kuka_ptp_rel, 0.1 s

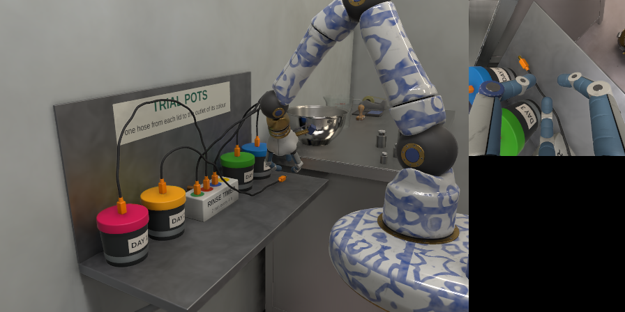R joints 22 22 13 123 -63 42 -59, 451 -210 105, 8 -56 -83, -14 81 -56, 36, tips 0 -26 146, 22 13 147, -22 13 146. Torso joints 534. Base. Camera 1 855 484, 49 -82 -29, -86 -51 -2

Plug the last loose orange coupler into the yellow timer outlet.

PTP_REL {A1 -0.45, A2 3.23, A3 -1.90, A4 -2.44, A5 -3.19, A6 0.42, A7 2.46}
GRIP(36.2)
